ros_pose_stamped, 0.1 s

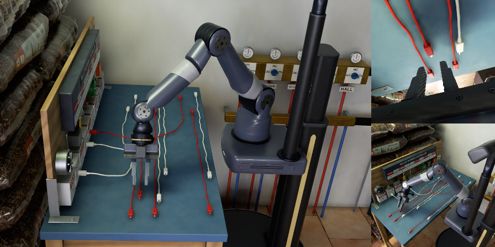R 493 393 61, -1 50 -87, -100 0 0, 28. Base. Camera 448 1558 900, -7 -88 -47, -100 4 6
pose: {position: {x: 0.4932, y: 0.3934, z: 0.0609}, orientation: {x: -0.684, y: 0.682, z: 0.185, w: 0.181}}
gripper: {position: 0.0278}
base: {forward: 0.0000, left: 0.0000, turn_left: 0.000}

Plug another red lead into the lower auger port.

pose: {position: {x: 0.4939, y: 0.3935, z: 0.0589}, orientation: {x: -0.684, y: 0.682, z: 0.184, w: 0.181}}
gripper: {position: 0.0218}
